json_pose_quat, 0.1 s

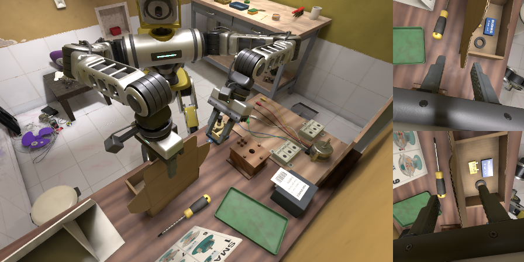R 571 -101 223, 1 0 -100, -86 -52 -1, 60. L 500 63 208, 23 -44 -87, -90 -44 -1, 40. Base. Camera 864 -108 647, -65 20 -73, 28 96 2
{"right": {"position": [0.571, -0.101, 0.223], "rotation": [0.002, -0.871, 0.492, -0.002], "gripper": 0.060}, "left": {"position": [0.500, 0.063, 0.208], "rotation": [0.129, 0.820, -0.512, 0.219], "gripper": 0.040}, "base": [0.000, 0.000, 0.000]}

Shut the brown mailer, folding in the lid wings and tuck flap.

{"right": {"position": [0.569, -0.097, 0.199], "rotation": [0.002, -0.858, 0.514, -0.002]}, "left": {"position": [0.515, 0.073, 0.206], "rotation": [0.138, 0.825, -0.494, 0.236]}}
